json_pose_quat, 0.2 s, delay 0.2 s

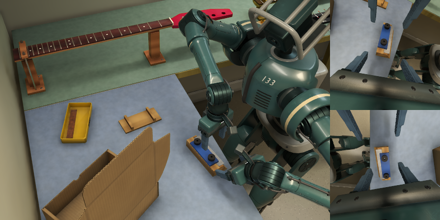R 345 131 149, 0 1 -100, 94 33 0, 70. L 317 216 103, 13 -73 -67, -98 -21 5, 90. Base. Camera 772 829 1116, -24 -66 -72, -94 35 -1
{"right": {"position": [0.345, 0.131, 0.149], "rotation": [0.003, -0.577, -0.816, -0.002], "gripper": 0.070}, "left": {"position": [0.317, 0.216, 0.103], "rotation": [0.271, 0.717, -0.566, 0.302], "gripper": 0.090}, "base": [0.000, 0.000, 0.000]}

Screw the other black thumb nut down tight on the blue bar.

{"right": {"position": [0.345, 0.131, 0.158], "rotation": [0.003, -0.577, -0.817, -0.001]}, "left": {"position": [0.317, 0.218, 0.113], "rotation": [0.272, 0.717, -0.566, 0.301]}}
